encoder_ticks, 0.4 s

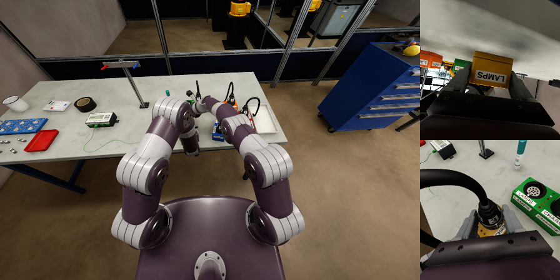R joints -20 45 45 27 -120 -37 -83, 641 140 97, 37 68 -63, 88 -48 -1, 54. L joints -21 39 23 112 36 -56 -2, 545 116 40, 85 19 -50, -23 97 -2, 79. Torso joints 681. Camera 15 -2 696, 58 -1 -82, -2 -100 0
1825,2561,2557,2358,679,1631,1103,54,1805,2497,2314,3323,2455,1410,2028,79,681

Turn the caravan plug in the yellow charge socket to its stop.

1775,2474,2609,2453,681,1829,1222,44,1801,2497,2313,3324,2465,1408,2021,69,681
